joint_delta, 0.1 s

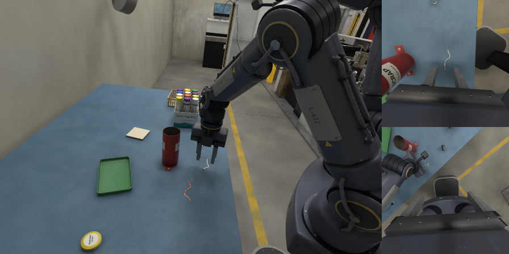R joints -50 24 -8 70 -12 100 42, 377 -2 382, 0 0 -100, 0 -100 0, 110. L joints -6 36 5 104 -31 48 -35, 457 153 55, 0 0 -100, -92 -40 0, 40. Torso joints 524. Camera 162 660 504, 51 -70 -50, -77 -63 9

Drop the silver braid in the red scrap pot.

L501506498501497492502500
